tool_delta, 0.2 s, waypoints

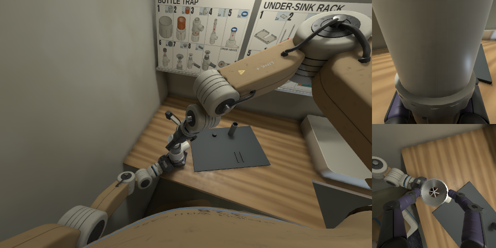R -44 436 274, -36 89 27, 59 -1 81, 54, tips 0 -35 146, 0 36 147. L -9 612 307, 80 7 60, 60 0 -80, 1, tips 0 14 140, 0 -4 141. Base. Camera 638, 0 77 63, 100 0 0

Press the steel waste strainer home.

R500500498500500500485t500501500i500499500 L500500500500500500499t500495497i500503499 B500500500
